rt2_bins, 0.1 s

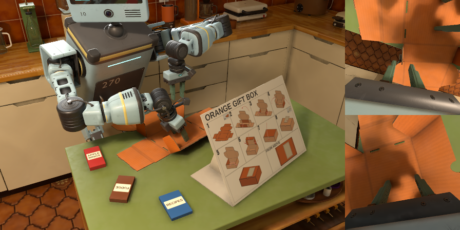R 525 13 18, 0 43 -90, 100 1 0, 64. L 382 120 102, 0 0 -100, -13 -99 0, 34. Base. Camera 1363 -688 762, -67 53 -51, 63 77 -2

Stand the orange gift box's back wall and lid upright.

0 128 128 128 128 128 128 107 128 128 119 127 129 134 175 128 128 128
